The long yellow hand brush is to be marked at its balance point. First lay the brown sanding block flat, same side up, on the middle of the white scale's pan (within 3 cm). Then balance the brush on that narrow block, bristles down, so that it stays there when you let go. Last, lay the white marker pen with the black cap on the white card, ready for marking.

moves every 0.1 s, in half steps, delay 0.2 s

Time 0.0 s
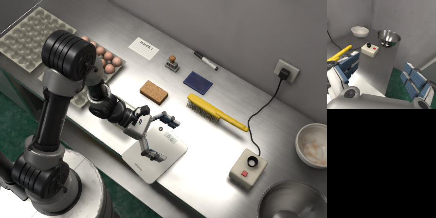C561 R501787380584543468464500407120e439678389

hold
R500504500
R500516500e500514500
R500530500e499530498
R500544500e500544500
R500552500e504552507
R500554500e504552507
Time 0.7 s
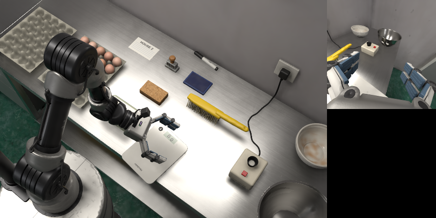C561 R501793380584543468464500407120e439684389

R500548500e502548504
R500544500e500544500
R500542500e499542498
R500544500e500544500
R500542500e499542498
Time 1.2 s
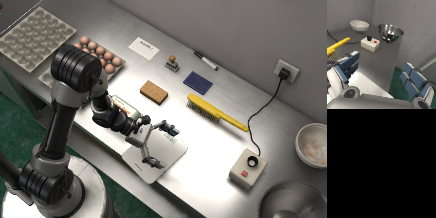C561 R501807380584543468464500407120e440697390

R499544498e499544498
R500544500e499544498
R500540500e498540496
R500528500e494530489
R500512500e494514489
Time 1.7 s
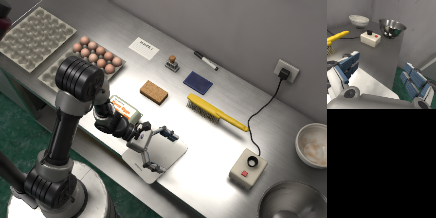C561 R501817380584543468464500407120e440708390

hold
hold
hold
hold
hold
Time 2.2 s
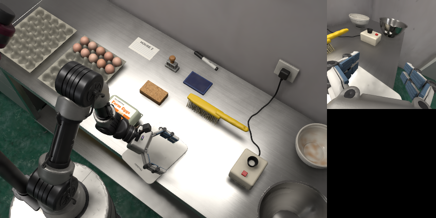C561 R501818380584543468464500407120e439709389

R494498519500500500466
R488492541
R482488568501502502500
R479484588502504504500
R476486604503504505500
R471488608504506507500
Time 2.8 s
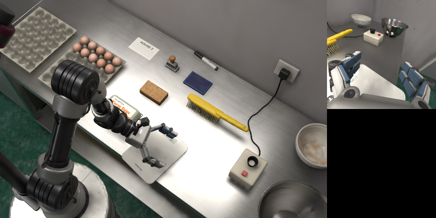C561 R497816393583545467463500407102e434709391

R471494611504506507500
R472496613504506507500
R472502614504504507500
R473504612504504507500
R472512610504504507500
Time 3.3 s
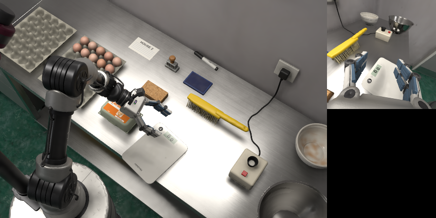C561 R491814418579550464458500409086e427714400

R474516609504506507500
R474524609503506505500
R474530609505504504500
R476534599505504504500
R481534587505502504500
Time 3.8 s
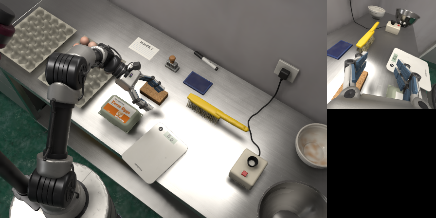C561 R483818447573555461453499412086e424730413

R486530564
R492522540
R496512522502500499500
R499506512
R500502504
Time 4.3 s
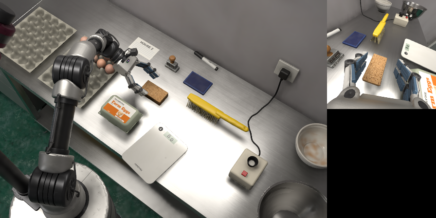C561 R479825464571558461452500412086e423744421

hold
hold
hold
hold
R512518496
R521538493
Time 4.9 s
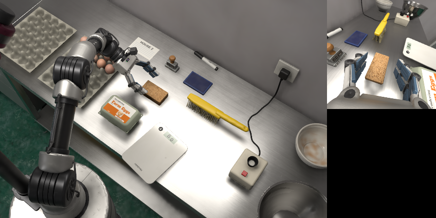C561 R479826465571558461452500412086e423744421

R528550489
R526546489
R519536490
R511522494
R505510497
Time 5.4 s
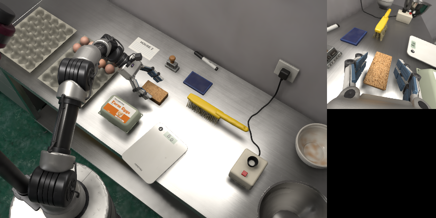C561 R484836463571558461452500413086e426750423

hold
R500500500
R500500500500500500460
R500500500500500500460
R500500500500500500460
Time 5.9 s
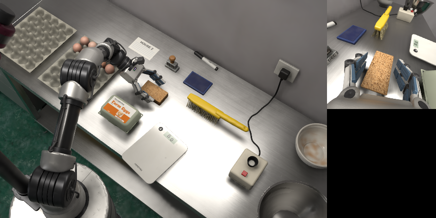C561 R485837462571558461452501412086e427751423

R500500500500500500460
R500500500498500501460
R500500500498500501460
R500500500500500500490
R500500500500500500490
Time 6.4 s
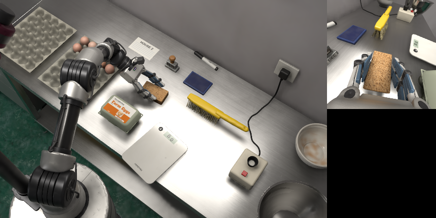C561 R485837462571558461452500412062e427751423

R500500500500500500490
hold
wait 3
R502482499
R503464494
R518446479
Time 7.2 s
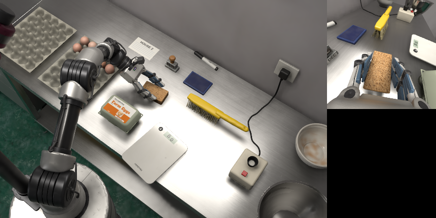C561 R485837462571558461452500412061e427750423

R532444458500504500500
R537448433500506500500
R528458412500506500500
R514468398500506500500
R504478393500508500500
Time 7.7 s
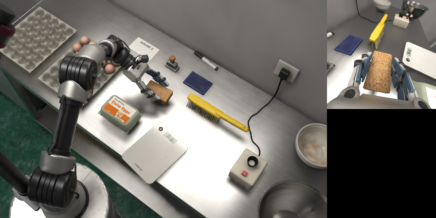C561 R492824450570558459450500414061e430734415

R498488394498508501500
R495496392498508501500
R488502393497508499500
R484508393499508498500
R480514395500508500500
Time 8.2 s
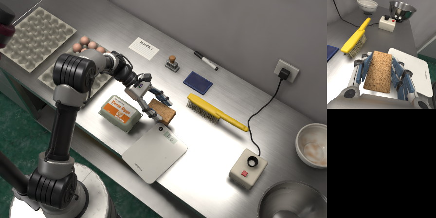C561 R492821425568559456445500416061e431719403

R477516397
R475518407498506501500
R476520417498506501500
R481518438
R485514456
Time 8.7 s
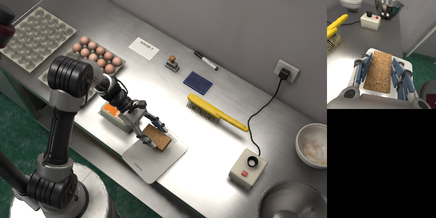C561 R486825399566558452441500419061e432713396

R492506477
hold
R500500500
hold
hold
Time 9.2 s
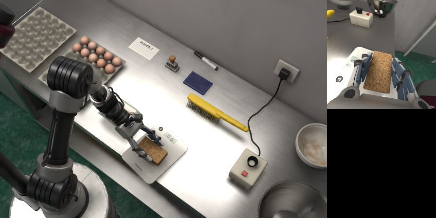C561 R484827391565558451440500420061e432712396

R501512502
R501524502
R500530500
R498524501
R498516501
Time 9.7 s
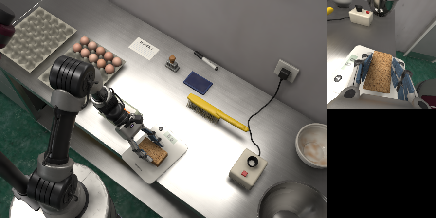C561 R484831391565558451440500420061e433715399

R501508502500500500523
hold
hold
hold
hold
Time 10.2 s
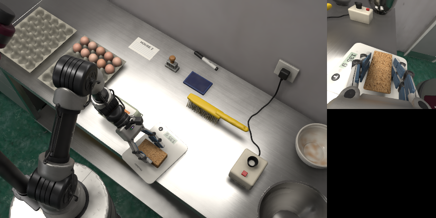C561 R484833391565558451440500420080e433717400

hold
hold
hold
R500480500
R501460502
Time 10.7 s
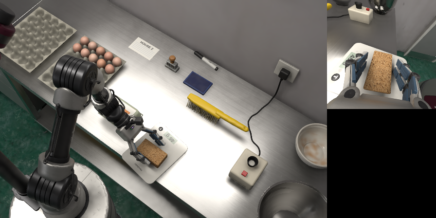C561 R484833391565558451440500420084e433717400

R508444516
R522442533500500500480
R548456556
R566476569499500498500
R580488578
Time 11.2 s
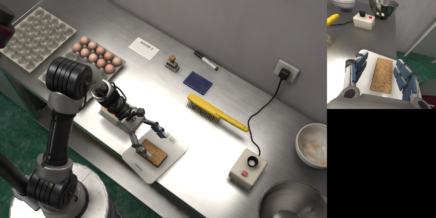C561 R490820399565558451440500420076e432711394

R580492578
R582492577499500498500
R582494577498498496500
R582496577
R581496575
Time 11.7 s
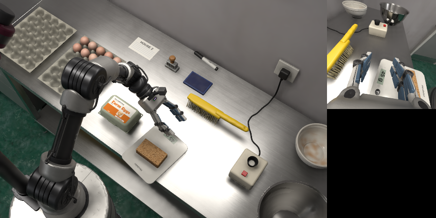C561 R509818417565557450440499420064e442721400

R582496574501498497500
R582498574
R573500565
R560500554
R543500538498498496500
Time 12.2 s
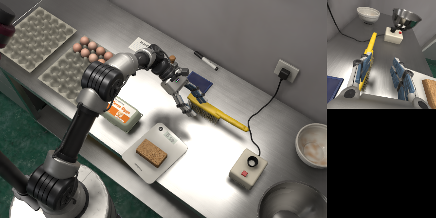C561 R531817437566557450440499420064e451738408

R527502524
R514502513
R508500507502500499500
hold
hold
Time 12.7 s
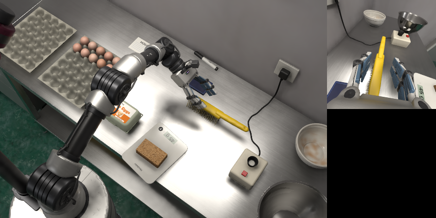C561 R536818442566555450440500420064e454747411

hold
R501500502
hold
hold
hold
R510520493
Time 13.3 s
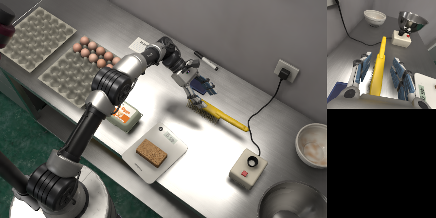C561 R536818442566556450440500420064e454747411

R519540485
R526554481
R525550482500500500481
R518538486
R511524492
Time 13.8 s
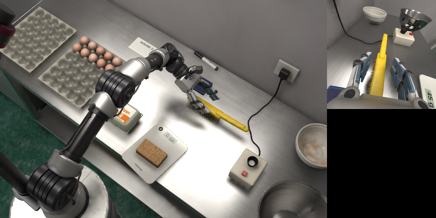C561 R541827439566556450440500420063e458753411

hold
R502502499
hold
R500500500500500500460
R500500500500500500460
R500500500500500500460
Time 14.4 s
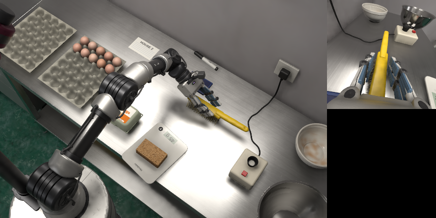C561 R542830438566556450440500420045e459755411

R500500500500500500460
hold
hold
hold
hold
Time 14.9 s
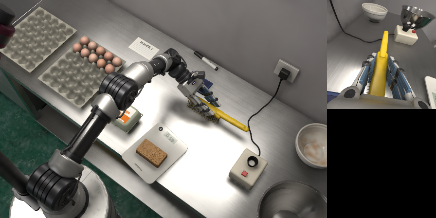C561 R542830438566556450440500420036e459755411

R500482500
R495464496
R479452482
R458454463
R439460449
R425470440
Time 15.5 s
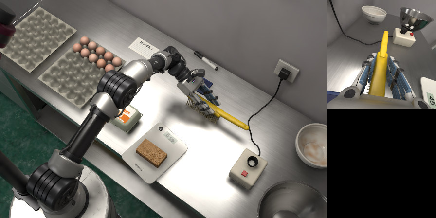C561 R538822434567556450440500420036e456744408

R418478435500502500500
R415480434
R417482433
R417484433
R414486432498504501500
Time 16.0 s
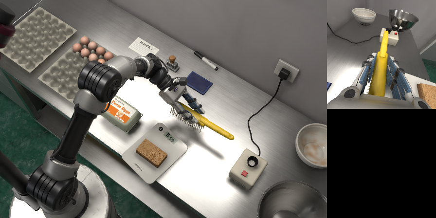C561 R520816420567555451440501420036e445722400

R413488435
R414490432
R415490434
R421492438
R431494446
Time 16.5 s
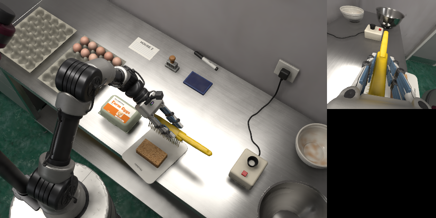C561 R497813401567555450440500420036e434709391

R446496458
R463496472
R479498486
hold
hold
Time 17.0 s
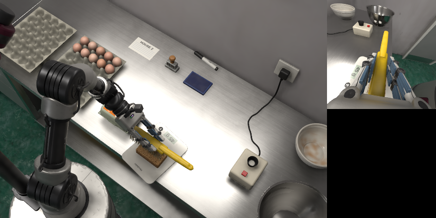C561 R484812391566555450439500420036e428704386

hold
R500512500
R500524500
R500526500
R500522500
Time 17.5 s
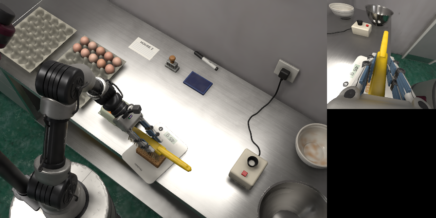C561 R484814391566555449439500421036e428706388

R500514500
R501508502
hold
R498504501500500500522
hold
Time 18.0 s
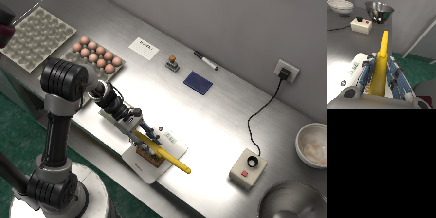C561 R484818391566555449439500421036e429708391

hold
hold
R500502500
hold
hold
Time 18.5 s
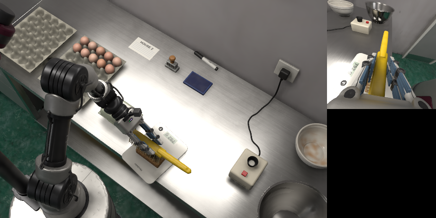C561 R484818391566555449439500421044e429708391

hold
hold
hold
R500480500506500499500
R502458504513500495500
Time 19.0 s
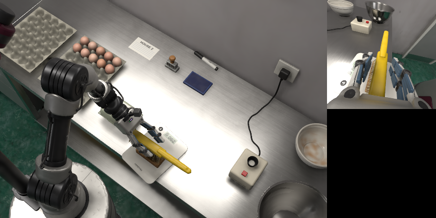C561 R484818391566555449439500421058e429708391

R509438513522500495500
R520432530528498497486
R534434547530490502500
R539442556529482507500
R540452558525474509500
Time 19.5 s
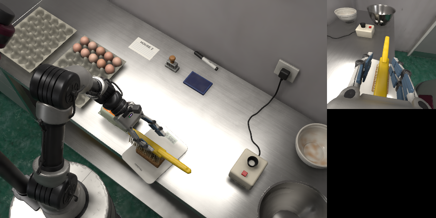C561 R487805396568561460440515421054e425698375

R541460560521468509500
R542468562518464508500
R543474563515464508500
R544480565510462506500
R546486569506460503500
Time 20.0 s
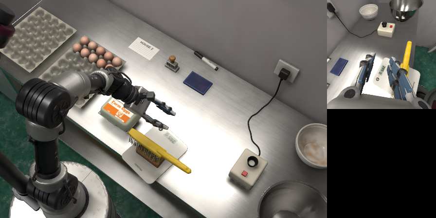C561 R499794412568573494462528412044e424693363

R546492569505460502500
R545498567504460500500
R544502565504460498500
R544504565503460496500
R543508563503460496500
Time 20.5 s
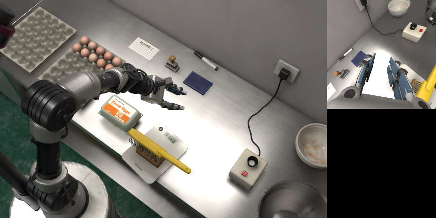C561 R509792428565574518491531405044e429695364

R543510563502460495500
R542512562501460493500
R540514563501460493500
R539518561502460490500
R538522559502460490500
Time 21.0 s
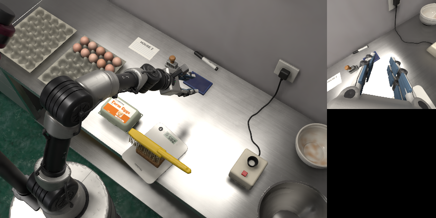C561 R520794444558571541525532409044e439700370

R536526555503462489500
R537526553503464489500
R537530553504464486500
R536534551506464486500
R534538552506464486500
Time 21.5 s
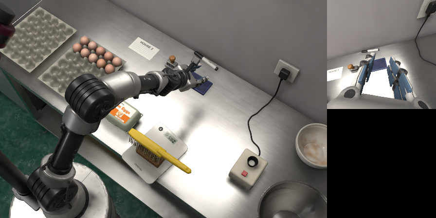C561 R530799458547565560557530423044e452709377

R533540548507464483500
R530544548507464483500
R530546543508466482500
R527546542510466481500
R526548540511468478500
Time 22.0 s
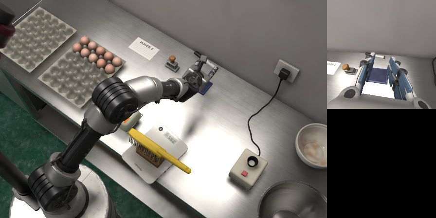C561 R538808471534556576582523447044e466724383

R526550540513470477500
R526554540513472477500
R528558540513474477500
R526562540511478478500
R521556534509486484500
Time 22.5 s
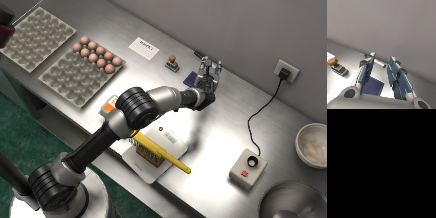C561 R546821483519541589597508476044e479747387

R513542525506494490500
R508526514504498495500
R505516509
hold
hold
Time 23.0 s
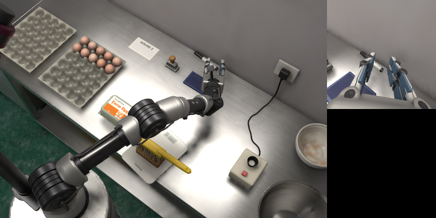C561 R550830488516534593599500483044e482763390

hold
R500504500
hold
hold
hold
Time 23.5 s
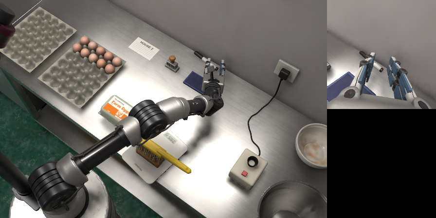C561 R550831488516534592598500483044e483764390

R502512508
R504526516
R504534520
R503530519
R502522512
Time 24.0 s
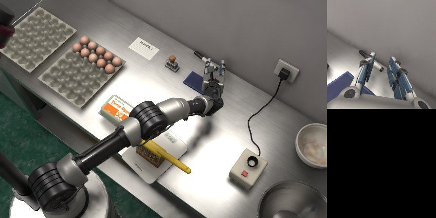C561 R551835491516535592599500483044e483770391

R502516508
R500508504
R497504504
R495500503
R490500503
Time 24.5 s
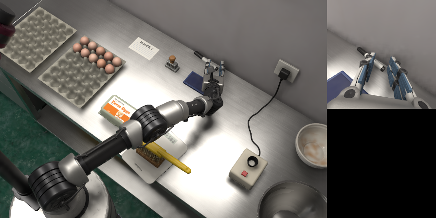C561 R551838493516534592598500483044e482776392

R484500504
R480500506
R476500506
R472498508
R468500508496500500500
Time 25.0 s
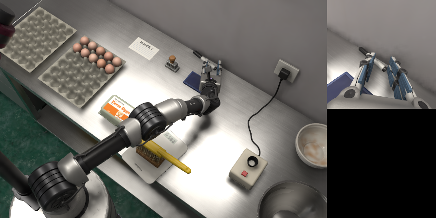C561 R547839494516534592598500483044e481772393

R465500507491500500500
R464498505488500502500
R464498505486500503500
R464498505486500503500
R463500504486500503500
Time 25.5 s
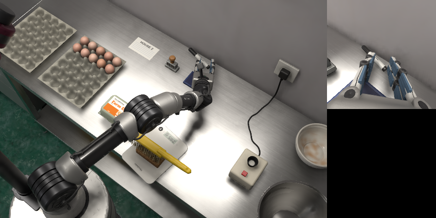C561 R539838496516540590598500482044e477762396

R467500502486500503500
R470500500488500502500
R472500499490498503500
R478500498494498501500
R486500499
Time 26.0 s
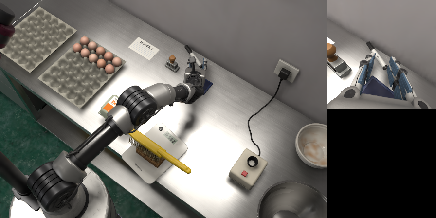C561 R530838496515552584598500482044e473754398

R490502498498500501500
hold
hold
R500500500
hold
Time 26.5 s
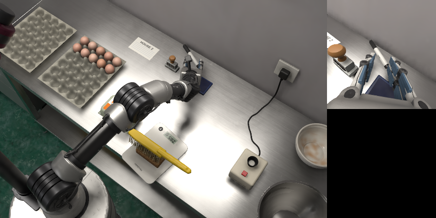C561 R527838496515553584598500483044e472752399

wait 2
R509500500500496500500
R517500498500492500500
R522500502500486500500
R519500506498482501500
R514500513497478499500
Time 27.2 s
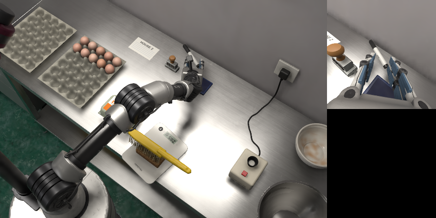C561 R529838496511553584599500486044e474755398

R508500514497478499500
R501500511497480499500
R495500507497484499500
R489500501497488499500
R486500496498492501495
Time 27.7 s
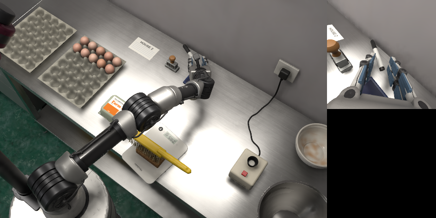C561 R532838499496555583600500505044e478768397

R486498491498494501500
R488498490498494501491
R486498491497492499500
R484500491497492499500
R482500492497494499500
